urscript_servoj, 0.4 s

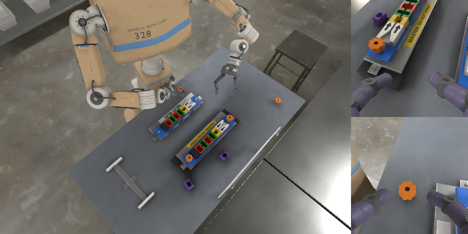R joints 46 17 -67 92 -66 0 121, 243 40 62, -33 70 -63, 90 43 0, 45, tips 0 -32 145, 0 29 146. L joints 18 46 -19 117 -60 -21 152, 419 198 125, 49 -59 -64, -77 -64 0, 44, tips 0 31 146, 0 -30 147. Torso joints 584. Base. Camera 862 -329 1062, -42 24 -88, 49 87 0
servoj([0.7971, 0.3052, -1.1656, 1.6034, -1.1565, -0.0060, 2.1076]) # right
rq_move(165) # right
set_thumb([0.000, -0.032, 0.145]) # right
set_index([0.000, 0.029, 0.146]) # right
servoj([0.3111, 0.8034, -0.3304, 2.0453, -1.0556, -0.3624, 2.6554]) # left
rq_move(166) # left
set_thumb([0.000, 0.031, 0.146]) # left
set_index([0.000, -0.030, 0.147]) # left
set_torso([0.584])
set_base([0.000, 0.000, 0.0000])

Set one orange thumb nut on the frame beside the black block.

servoj([0.7950, 0.2985, -1.1724, 1.5968, -1.1565, -0.0034, 2.0972]) # right
rq_move(167) # right
set_thumb([0.000, -0.031, 0.146]) # right
set_index([0.000, 0.031, 0.146]) # right
rq_move(165) # left
set_base([0.000, 0.000, -0.0001])
